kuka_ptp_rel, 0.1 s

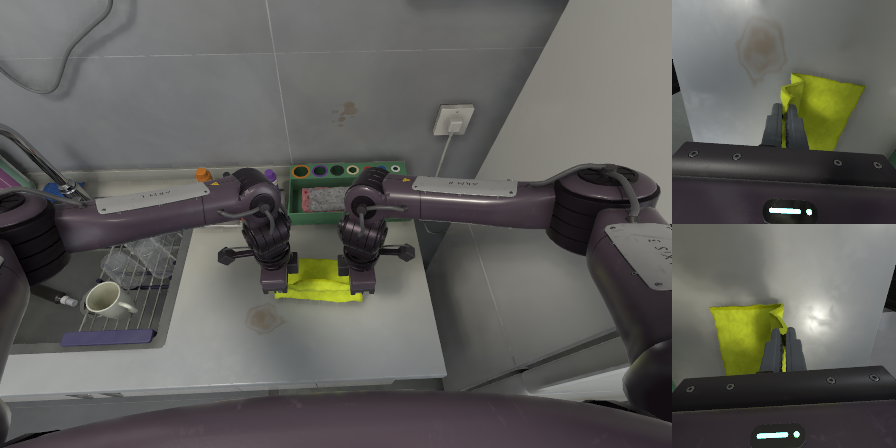R joints 69 23 -99 88 -73 -16 63, 414 -66 91, -6 0 -100, -100 -1 6, 4. L joints 68 28 -98 89 -73 -16 60, 424 105 89, -6 1 -100, 100 1 -6, 4. Torso joints 868. Base. Camera 128 -3 767, 56 -3 -83, -5 -100 0

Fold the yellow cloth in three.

R: PTP_REL {A1 -1.09, A2 0.05, A3 -0.45, A4 0.69, A5 0.49, A6 -0.78, A7 0.57}
R: GRIP(4.8)
L: PTP_REL {A1 -1.13, A2 0.63, A3 -0.53, A4 1.38, A5 0.90, A6 -1.29, A7 0.55}
L: GRIP(5.0)
